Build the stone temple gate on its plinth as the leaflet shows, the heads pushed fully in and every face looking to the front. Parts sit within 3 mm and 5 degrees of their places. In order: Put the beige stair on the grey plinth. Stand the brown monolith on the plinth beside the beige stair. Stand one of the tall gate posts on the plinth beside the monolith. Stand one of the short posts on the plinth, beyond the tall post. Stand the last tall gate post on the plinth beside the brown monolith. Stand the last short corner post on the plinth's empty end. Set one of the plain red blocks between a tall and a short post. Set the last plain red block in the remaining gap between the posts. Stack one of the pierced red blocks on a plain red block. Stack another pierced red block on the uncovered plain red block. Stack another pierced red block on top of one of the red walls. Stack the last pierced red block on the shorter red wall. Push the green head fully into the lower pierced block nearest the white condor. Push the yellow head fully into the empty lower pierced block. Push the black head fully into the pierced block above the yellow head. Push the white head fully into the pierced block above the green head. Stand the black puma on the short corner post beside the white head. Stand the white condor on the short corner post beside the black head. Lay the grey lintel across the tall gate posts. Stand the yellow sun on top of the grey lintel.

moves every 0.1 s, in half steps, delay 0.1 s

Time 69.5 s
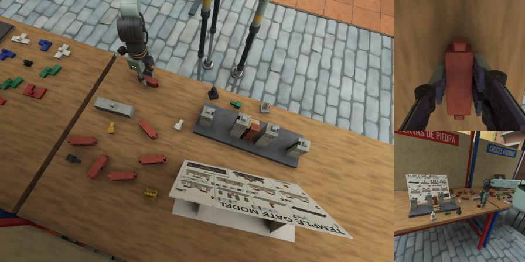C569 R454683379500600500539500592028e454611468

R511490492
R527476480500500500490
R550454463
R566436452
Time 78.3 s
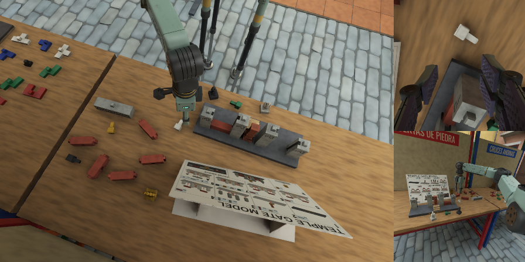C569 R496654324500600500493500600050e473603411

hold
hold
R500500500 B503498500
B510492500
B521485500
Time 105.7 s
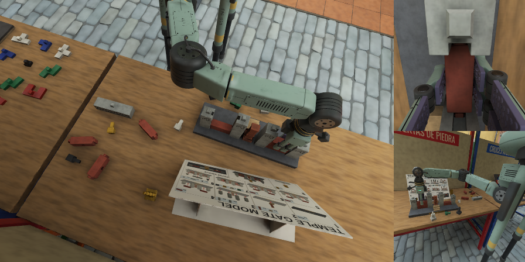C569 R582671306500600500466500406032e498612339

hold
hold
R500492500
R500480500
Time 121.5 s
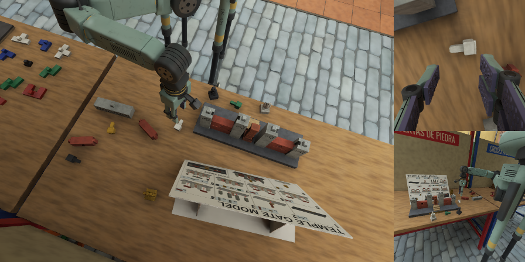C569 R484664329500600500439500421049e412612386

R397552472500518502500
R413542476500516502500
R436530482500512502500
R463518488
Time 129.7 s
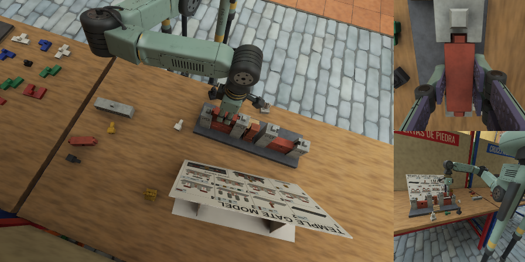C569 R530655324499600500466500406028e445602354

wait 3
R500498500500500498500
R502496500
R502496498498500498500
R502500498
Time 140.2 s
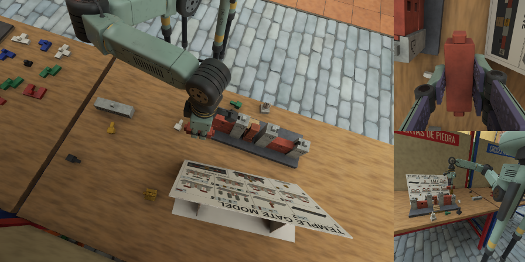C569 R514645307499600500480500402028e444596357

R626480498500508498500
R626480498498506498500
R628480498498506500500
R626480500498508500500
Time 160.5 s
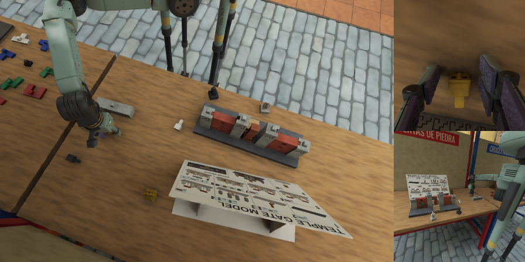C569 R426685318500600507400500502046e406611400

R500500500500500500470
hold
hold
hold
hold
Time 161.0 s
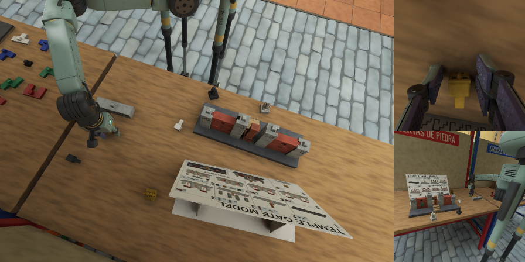C569 R426685318500600507400500502035e406611400

hold
hold
hold
R500500500500500500491
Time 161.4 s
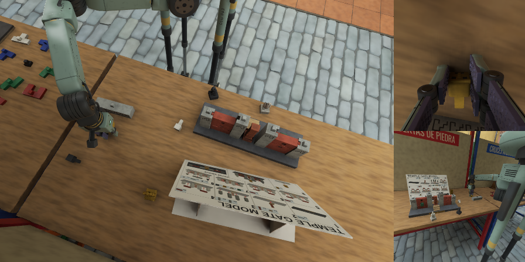C569 R426685318500600507400500502023e406611400

hold
hold
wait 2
R500488500
R502474500500498500500
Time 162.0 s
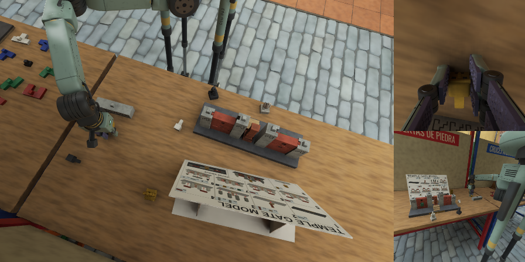C569 R426685318500600507400500502023e406611400

R514456504498492500500
R529446511498482498500
R555446521498466498500
R577456528498452498500
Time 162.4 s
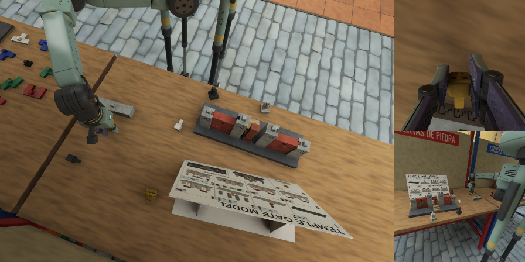C569 R429677319500600506400500496023e407607402

R594464535498442498500
R601468538501436496500
R603470539499434496500
R604470537499434496500
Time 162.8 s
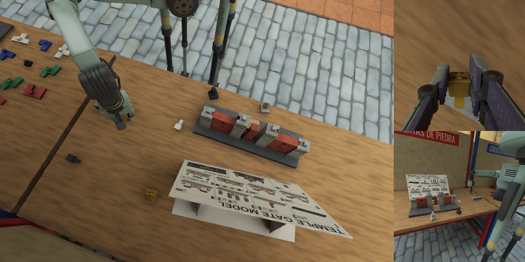C569 R447669325499600504409501458023e407603404

R605470539498434498500
R605470539498434498500
R607470539498432498500
R606470537500434498500
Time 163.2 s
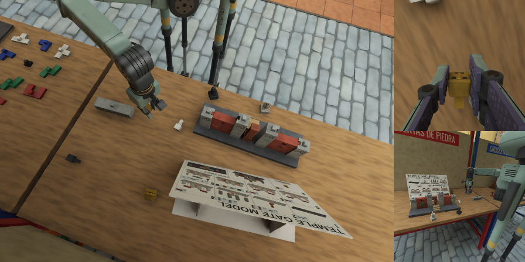C569 R471662334499600501444500417023e410601398

R606470537500434498500
R607468539498434498500
R603470539498436500500
R604470537498434500500
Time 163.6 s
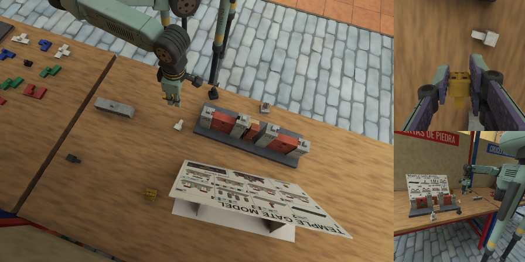C569 R490656341499600500482500402023e414599389

R606470537498434500500
R605472539500434502500
R595486537500434502500
R584504534500434502500
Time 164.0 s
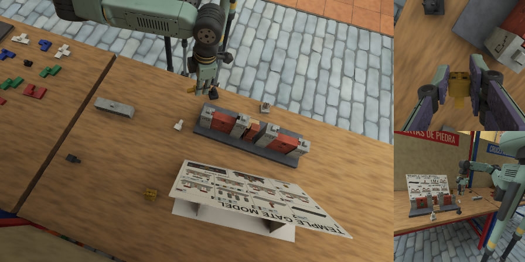C569 R511650349498600497529498404023e426595374

R567532523498436500500
R554554506498436502500
R546564479498434502500
R544558452499436504500
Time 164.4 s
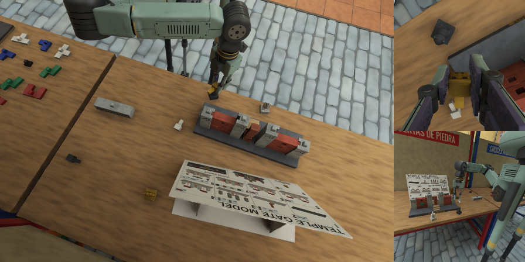C569 R526656354497600495569498428023e438599361

R542554440499444504500
R533548445498458502500
R520538463496474499500
R509528479498488500500
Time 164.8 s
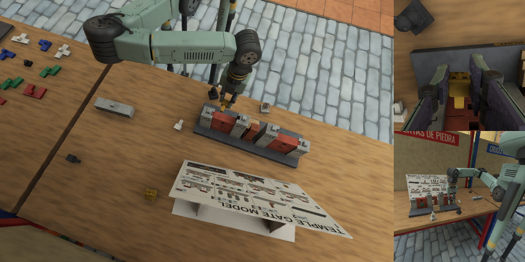C569 R535668343497600494593500463023e447608351

R504514490498496500500
hold
hold
hold
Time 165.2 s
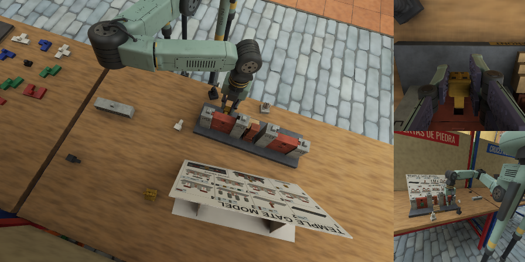C569 R536671341498600493594500466023e447609351

R498500498
R497500493
R496500489
R496498489
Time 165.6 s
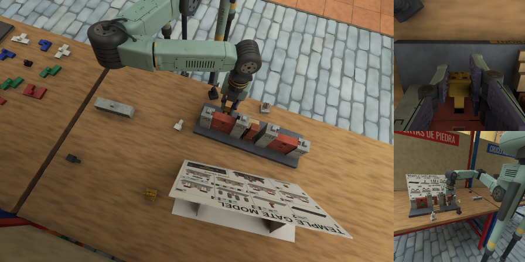C569 R536671340498600493594500466023e447609351

R496498489
R496500489
R496500487
R496500487
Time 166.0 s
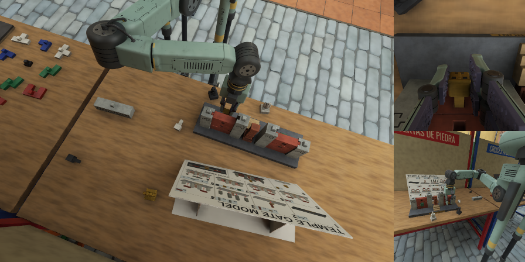C569 R535671338498600493594500466023e447609351

R496500489
R496500489
R498500489
R498500489
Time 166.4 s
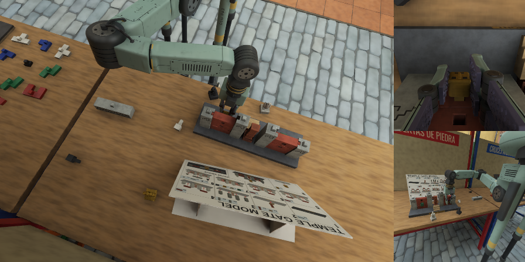C569 R534671335498600493594500466023e446610352

R496500489
R496500489
R497500491
hold
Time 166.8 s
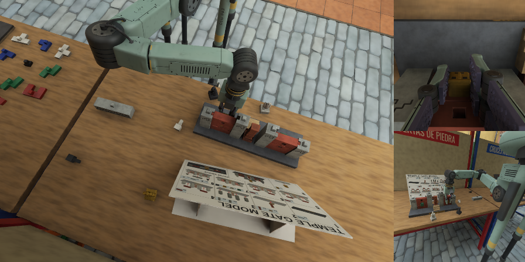C569 R533671333498600493594500466023e446610352

hold
R500500498500500500514
hold
hold
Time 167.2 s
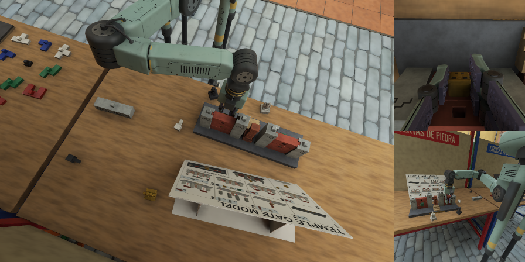C569 R533671333498600494594500466026e446610352

hold
hold
hold
hold
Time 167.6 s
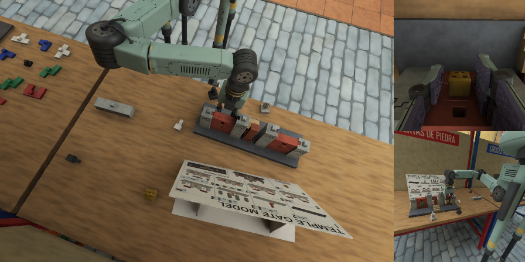C569 R533671333498600493594500466037e446610352

R500496502
R501490504
R503474507e502494500
R503458507
R499438506
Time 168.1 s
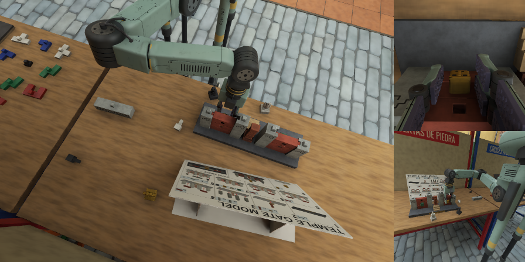C569 R534667334498600493594500466037e446609352

R495422503500502500500
R477426504500508500500
R452442509500514498500
R421464514500522498500
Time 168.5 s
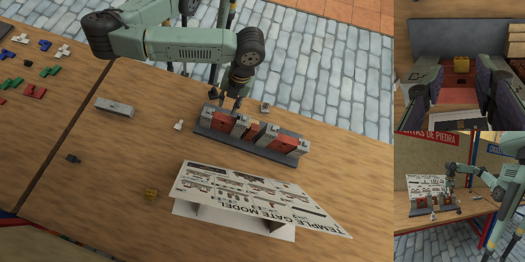C569 R532654335498600493593500464037e445603354

R396480518501530496500
R381492520501536496500
R372498518503538496503
R377504507503538496500
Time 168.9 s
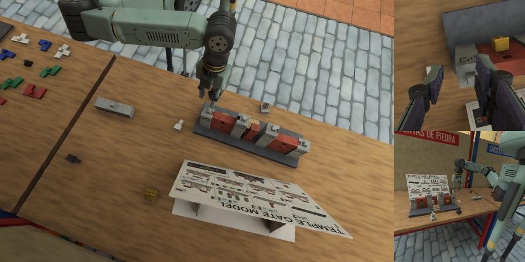C569 R512649338499600493584497446037e427603369

R378510493503538496500e431504604
R383518473503538496500e448494595
R383526459502538498500
R385530449502538498500
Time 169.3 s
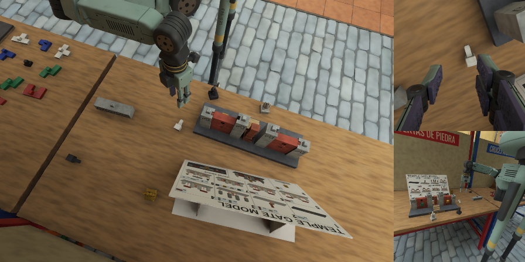C569 R487651337501600494567495426040e412605390

R383532447500538498500
R387532448500538498503
R386532450501538496500
R387532448503538496500
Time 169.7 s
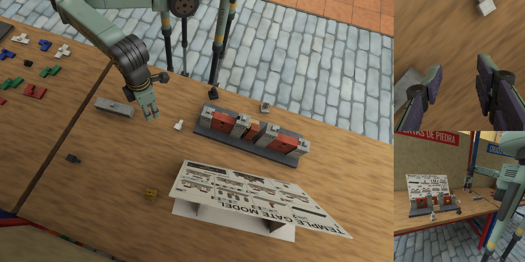C569 R463657327502600495544495410040e407610400

R385532447502538498500
R387532446500538498500
R387530446500538498500
R385532445500538498500
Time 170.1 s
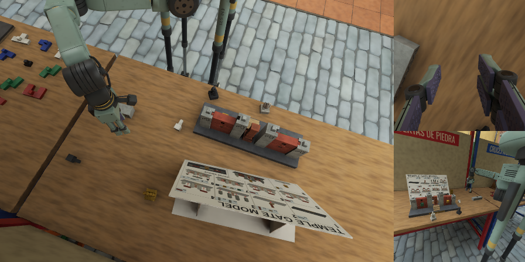C569 R436664315505600496514496401043e405615401

R389532446502536500503
R387532446502538500500
R389530446502538498500
R393530449500536498500
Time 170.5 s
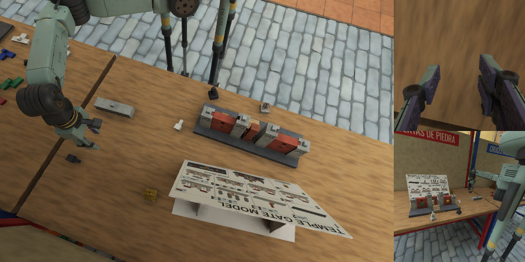C569 R416670305506600498491498400046e407618396

R402528452500532500500
R423522461502526502500
R448514471502518502500
R472508483500510502500
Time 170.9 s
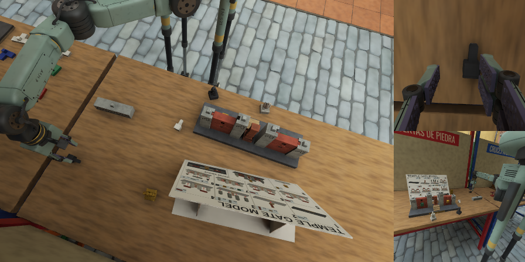C569 R394676296507600498467501406046e413621383

hold
hold
hold
R500500498
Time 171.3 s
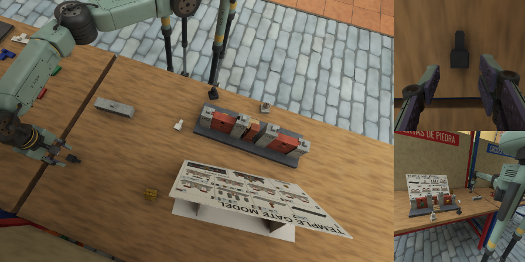C569 R392677295507600498464500407046e413621382

hold
R500502498
R500510500
R500520500
R500530500
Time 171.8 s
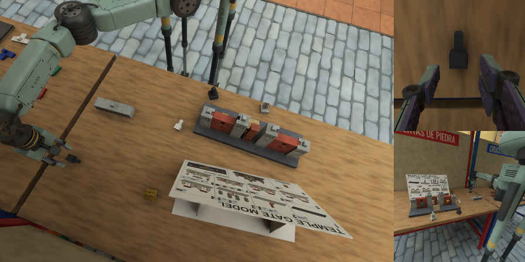C569 R392678294506600498464500407046e413622382

R502536498
R502532500
R500522500
hold
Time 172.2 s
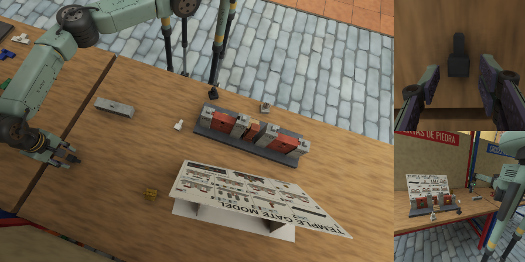C569 R392684294506600498464500407046e413625382

R500502500
R500500500500500500470
R500500500
hold
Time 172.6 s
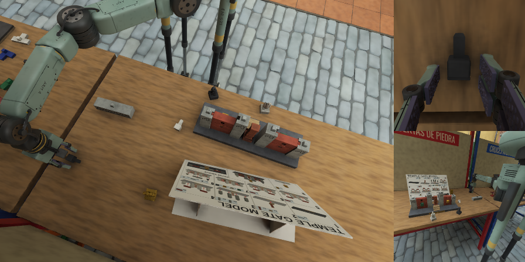C569 R392685294506600498464500407045e413625382

hold
hold
hold
hold
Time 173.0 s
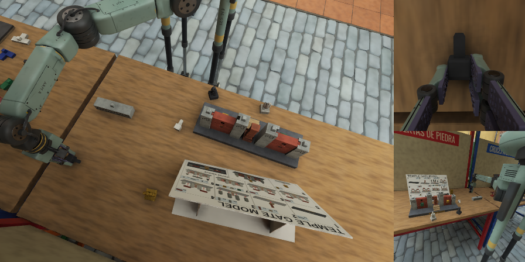C569 R392685294506600498464500407023e413625382

hold
R500500500500500500492
hold
hold
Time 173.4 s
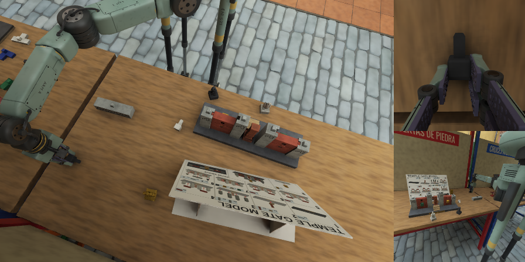C569 R392685294506600498464500407023e413625382

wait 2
R506488501500502500500
R514476504500506500500
R537462512500512500500
R564454520500520500500
R588452530500528500500
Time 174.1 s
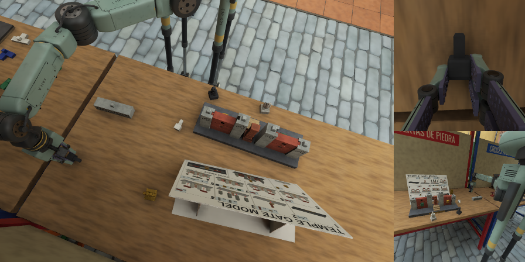C569 R397680296506600497458500409023e411622387

R609454538502534500500
R617458539502536498500
R622456538502538498500
R619456539502538498500
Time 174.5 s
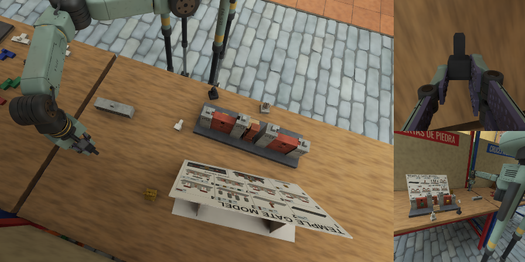C569 R416671302504600496441499419023e408617394

R619458539502538498500
R619458539502538498500
R619458539500538498500
R621456539500538498500e512466490
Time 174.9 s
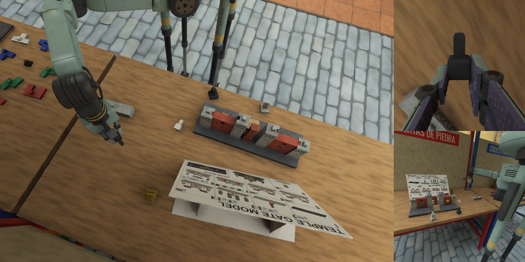C569 R441663310503600495421499438023e408609397

R621456539500538498500
R622460538500538498500
R620464537500538498500
R624470538500538498500
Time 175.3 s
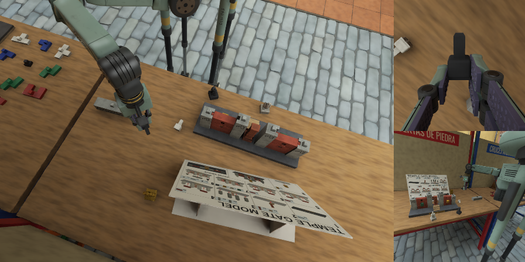C569 R468653319501600494406499465023e413598393

R627478540500538500500e537480443
R625488540500536500500e541492434
R625494540500538498500e546506424
R624494538500538498500e556494426
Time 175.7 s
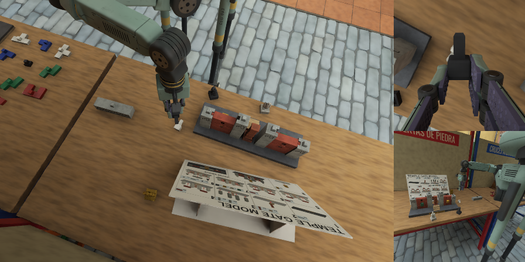C569 R494649327499600493400498491023e421595380

R629496541498538498500e568504416
R627496540498538500500e580494418
R619500539498536498500e584506420
R606510535498532498500e580506432
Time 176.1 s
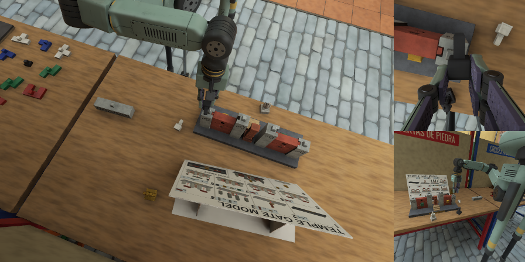C569 R520648335497600493402499518023e437594363

R587528528498526498500
R552550516498516498500
R525562508500508498500
R508556501
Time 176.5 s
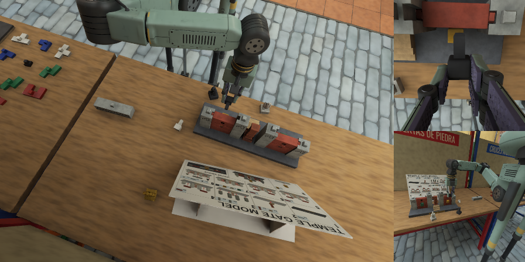C569 R535656340497600492406500533023e448596355

R502540500
R500520500
hold
hold
